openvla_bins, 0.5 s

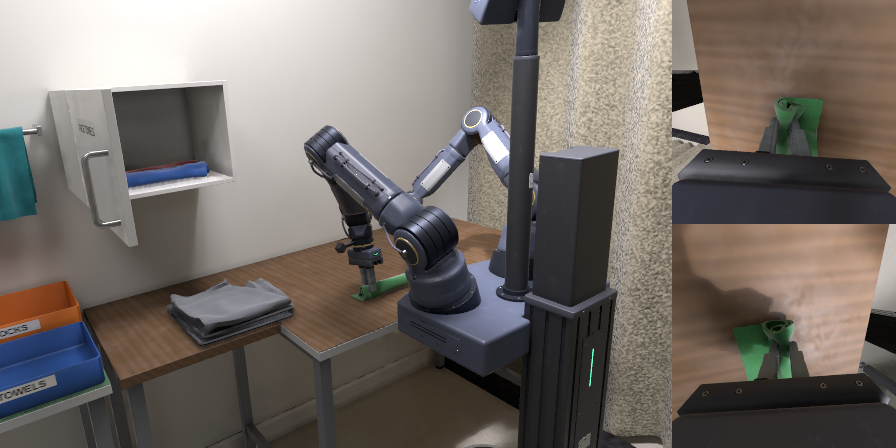R 282 146 1677, 18 98 12, 56 0 -83, 15. L 103 191 1553, 17 98 12, -57 0 82, 16. Base. Camera 665, -6 -96 -28

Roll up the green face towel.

127 123 126 76 142 94 25 127 123 127 77 141 94 29 128 128 128
